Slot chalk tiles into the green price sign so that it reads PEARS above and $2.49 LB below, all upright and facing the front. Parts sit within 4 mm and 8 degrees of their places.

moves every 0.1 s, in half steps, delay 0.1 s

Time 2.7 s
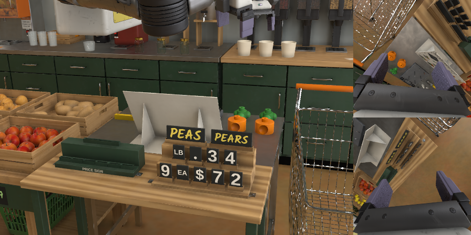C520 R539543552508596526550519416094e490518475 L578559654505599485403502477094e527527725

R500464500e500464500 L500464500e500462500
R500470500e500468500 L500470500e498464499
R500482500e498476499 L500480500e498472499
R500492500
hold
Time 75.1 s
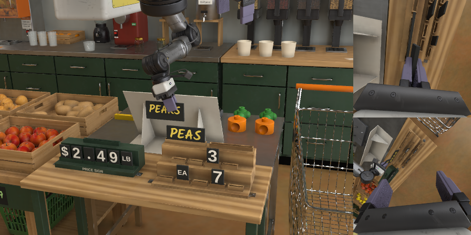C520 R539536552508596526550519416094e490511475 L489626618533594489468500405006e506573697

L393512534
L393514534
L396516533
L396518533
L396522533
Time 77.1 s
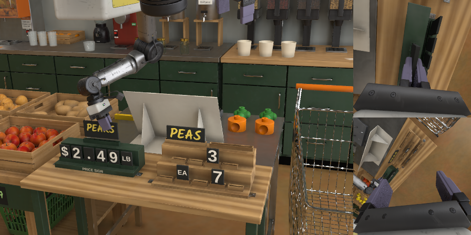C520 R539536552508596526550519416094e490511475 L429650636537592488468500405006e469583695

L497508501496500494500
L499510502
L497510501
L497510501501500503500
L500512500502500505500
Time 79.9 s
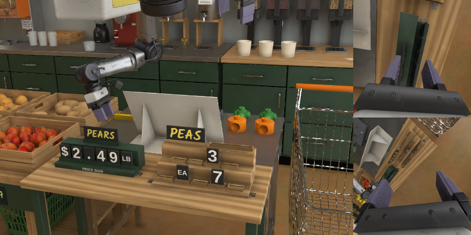C520 R539536552508596526550519416094e490511475 L429633625532594489467500405056e468585692

L505450393501500498538
L504456394
L503462401e456516433
L502470420e441506457
L500480446e443498480
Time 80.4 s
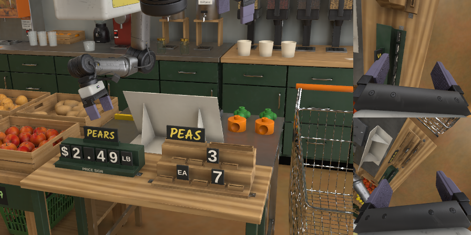C520 R539536552508596526550519416094e490511475 L431622600533594489467501405094e458590674

L502488470498500499500e463496493
hold
hold
hold
hold
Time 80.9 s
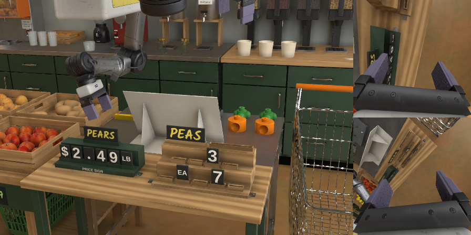C520 R539536552508596526550519416094e490511475 L431621596533594489467500405094e453589673

hold
hold
hold
hold
hold
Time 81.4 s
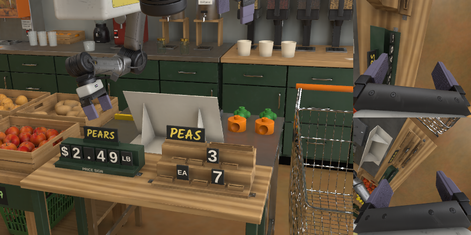C520 R539536552508596526550519416094e490511475 L431621596533594489467500405094e453589673

hold
hold
hold
hold
hold
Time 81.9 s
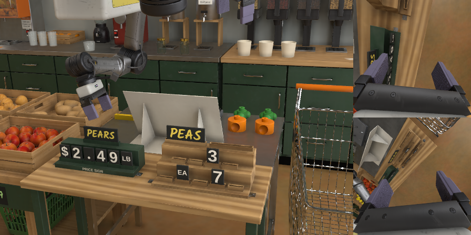C520 R539536552508596526550519416094e490511475 L431621596533594489467500405094e453589673

done
